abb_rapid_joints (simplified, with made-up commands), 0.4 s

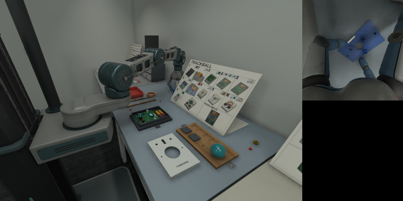R joints -3 -22 73 30 -7 74 -113, 731 258 818, 4 6 -100, -81 58 0, 58, tips 0 -39 157, 124 0 138, 0 38 157, -124 0 139. Torso joints 551. Base. Camera 122 -572 1224, 37 81 -45, 90 -43 -2
MoveAbsJ [-2.6,-21.9,72.9,29.5,-7.4,74.0,-112.9], v10, fine, tool0;
g_MoveTo 57.7;
Set_thumb [0.0,-38.7,157.3];
Set_index [123.7,0.0,138.5];
Set_middle [0.0,38.0,157.3];
Set_ring [-123.6,0.0,138.5];
Set_torso [550.7];
Set_base [0.0,0.0,0.0];

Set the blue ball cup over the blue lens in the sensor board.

MoveAbsJ [-2.5,-22.1,73.1,29.4,-7.3,73.9,-113.0], v10, fine, tool0;
g_MoveTo 47.8;
Set_thumb [0.0,-33.8,157.3];
Set_index [123.8,0.0,138.2];
Set_middle [0.0,32.9,157.3];
Set_ring [-123.8,0.0,138.2];
Set_base [0.2,0.0,0.0];
